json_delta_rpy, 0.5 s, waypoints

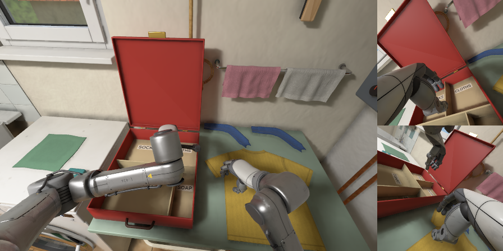R 503 -106 143, 22 14 -97, 81 53 26, 46, tips 14 20 134, 25 81 135, 6 82 135, -11 82 131. L 603 119 203, 25 6 -97, -94 -22 -26, 34, tips 14 -26 134, 24 -76 136, 7 -76 135, -11 -77 131. Base. Head 6 40. Camera 139 9 708, 76 8 -65, 10 -99 0

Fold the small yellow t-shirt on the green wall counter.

{"right": {"position": {"x": 0.7, "y": -0.2, "z": -0.4}, "thumb": {"thumb_x": -0.2, "thumb_y": 0.4, "thumb_z": 0.0}, "middle": {"middle_x": 0.0, "middle_y": -0.5, "middle_z": 0.0}}, "left": {"position": {"x": 0.8, "y": -0.2, "z": -0.4}, "thumb": {"thumb_x": 0.0, "thumb_y": -0.2, "thumb_z": -0.1}, "middle": {"middle_x": 0.0, "middle_y": -0.5, "middle_z": 0.0}}, "base": {"forward": 13.3, "left": -10.3, "turn_left": -9.0}, "head": {"pan": -0.1, "tilt": 0.1}}
